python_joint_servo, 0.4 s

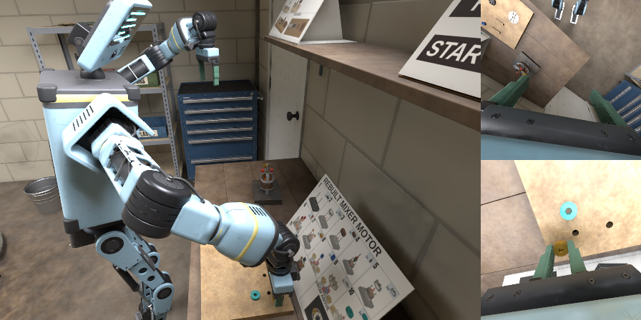R joints 45 93 -73 87 95 -54 19, 267 -650 867, 1 -1 -100, 44 90 0, 24. L joints 121 7 -73 71 -74 115 -109, 432 11 1317, 0 0 -100, 0 100 0, 110. Torso joints 512. Base. Camera -54 -992 1547, 46 74 -48, 84 -54 -2
right.servo_j([0.787, 1.632, -1.268, 1.522, 1.661, -0.936, 0.330])
right.gripper.move(0.024)
left.servo_j([2.108, 0.114, -1.269, 1.233, -1.293, 2.008, -1.902])
left.gripper.move(0.110)
torso.move(0.512)
base.move(0.000, 0.000, 0.000)

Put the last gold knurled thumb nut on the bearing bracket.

right.servo_j([0.867, 1.613, -1.126, 1.719, 1.528, -1.153, 0.146])
right.gripper.move(0.012)
left.servo_j([2.108, 0.114, -1.269, 1.231, -1.293, 2.008, -1.903])
